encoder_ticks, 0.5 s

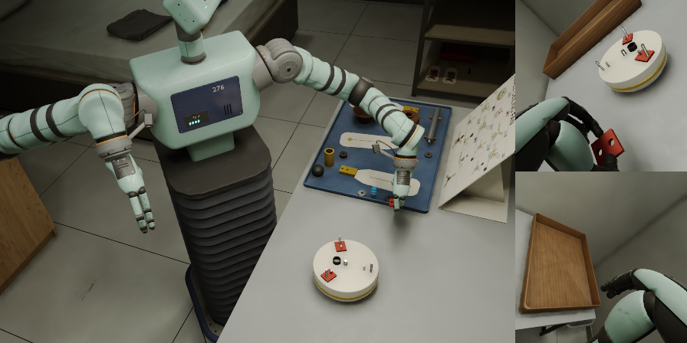R joints 98 80 -59 110 119 -105 88, 471 -239 1282, 0 0 -100, 100 0 0, 81, tips 13 -10 103, 18 89 104, 3 90 105. L joints 2 55 4 105 93 -84 5, 400 404 915, -10 0 -99, -87 49 9, 16, tips 13 -17 92, 15 -53 92, 6 -38 52. Torso joints 317. Base. Camera 1167 -215 1938, -71 21 -67, 37 92 -10
3163,2958,1381,3305,3403,852,3045,81,13,-10,103,18,89,104,3,90,105,2069,2674,2097,3239,3109,1090,2109,16,13,-17,92,15,-53,92,6,-38,52,317,0,0,2048

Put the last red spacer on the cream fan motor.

3165,2959,1381,3306,3405,851,3045,81,13,-10,103,18,89,104,3,90,105,2364,2570,1883,3115,3076,1004,2180,0,12,-21,89,16,-45,88,6,-38,52,316,0,0,2048
